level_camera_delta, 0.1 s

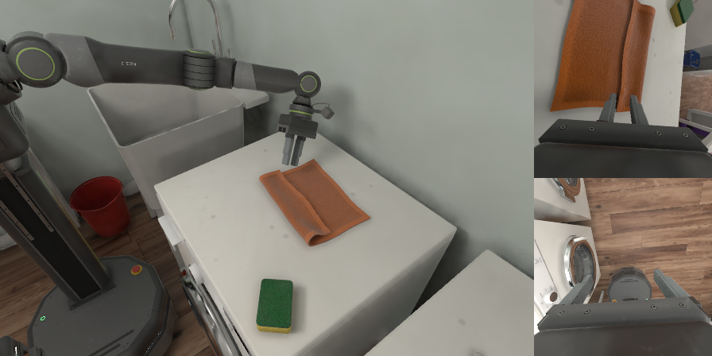R -387 529 123, 0 100 0, -83 0 -56, 110. L 38 570 695, -24 80 -55, -73 -52 -44, 24. Camera 627, -3 67 74, 100 5 0

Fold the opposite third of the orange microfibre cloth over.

R500500500500500500500 L502500495501500498500
